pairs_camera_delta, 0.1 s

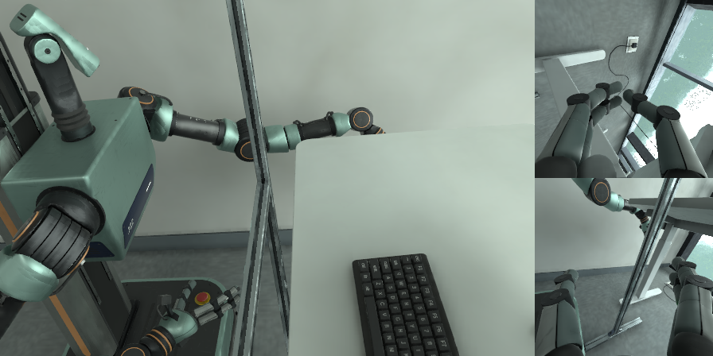R -126 255 1066, 57 -48 67, 76 0 -65, 126, tips 0 -75 146, 12 74 147, -12 74 147. L 422 1 1363, 69 72 11, 69 -59 -42, 0, tips 0 7 145, 12 -9 147, -12 -10 147. Camera 1347, -13 -80 -58

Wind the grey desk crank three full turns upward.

R: position x=+1 y=+0 z=+1 rotation rx=+0.0 ry=-0.1 rz=+0.0 | L: position x=+18 y=-30 z=-26 rotation rx=+0.0 ry=-0.1 rz=+0.1 grip=+2 thumb thumb_x=+0 thumb_y=+3 thumb_z=+0 index index_x=+0 index_y=+1 index_z=-1 middle middle_x=+0 middle_y=+0 middle_z=+0
